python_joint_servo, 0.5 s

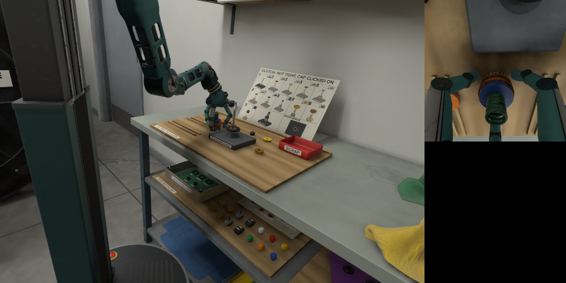R joints -51 15 85 -31 -75 -127, 392 302 34, 0 0 -100, -100 0 0, 68, tips 0 -42 152, 37 21 152, -37 21 153. Torso joints 760. Base. Camera 153 -738 398, 20 90 -38, 98 -19 6
arm.servo_j([-0.894, 0.263, 1.482, -0.544, -1.307, -2.216])
arm.gripper.move(0.068)
arm.move_thumb(0.000, -0.042, 0.152)
arm.move_index(0.037, 0.021, 0.152)
arm.move_middle(-0.037, 0.021, 0.153)
torso.move(0.760)
base.move(0.000, 0.000, 0.000)

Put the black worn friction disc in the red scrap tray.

arm.servo_j([-0.895, 0.266, 1.535, -0.537, -1.355, -2.245])
arm.gripper.move(0.072)
arm.move_thumb(0.000, -0.044, 0.152)
arm.move_index(0.039, 0.022, 0.152)
arm.move_middle(-0.038, 0.022, 0.152)
